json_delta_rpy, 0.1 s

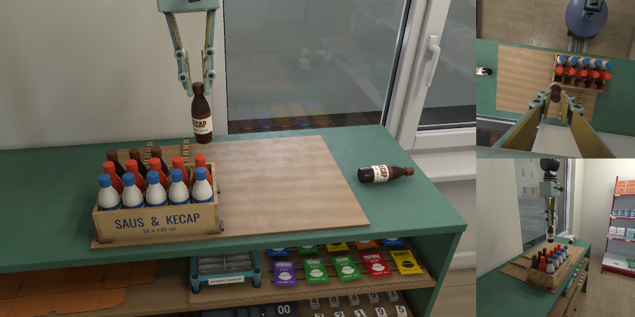R 744 -244 311, 2 -2 -100, 0 100 -2, 24. Base. Camera -77 -256 647, 83 -7 -55, -10 -99 -2

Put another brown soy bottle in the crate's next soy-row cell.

{"arm": {"position": {"x": -4.5, "y": 15.8, "z": -13.3}, "grip": 0.00}}
